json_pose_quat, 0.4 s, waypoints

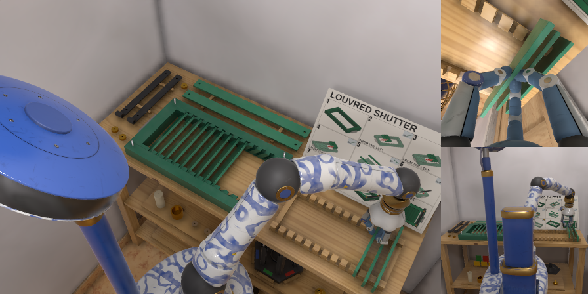R 468 -298 81, 0 0 -100, 3 -100 0, 2, tips 0 -12 146, 3 5 145, -6 5 144. Base. Camera -253 -302 1220, 50 37 -78, 57 -82 -3
{"arm": {"position": [0.468, -0.298, 0.081], "rotation": [0.001, 1.000, 0.015, 0.001], "gripper": 0.002, "thumb": [0.000, -0.012, 0.146], "index": [0.003, 0.005, 0.145], "middle": [-0.006, 0.005, 0.144]}, "base": [0.000, 0.000, 0.000]}

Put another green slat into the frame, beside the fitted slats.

{"arm": {"position": [0.472, -0.243, 0.128], "rotation": [-0.053, 0.998, 0.015, 0.004], "gripper": 0.036, "thumb": [0.000, 0.018, 0.124], "index": [-0.027, -0.016, 0.111], "middle": [0.024, -0.014, 0.113]}, "base": [0.000, -0.001, 0.000]}
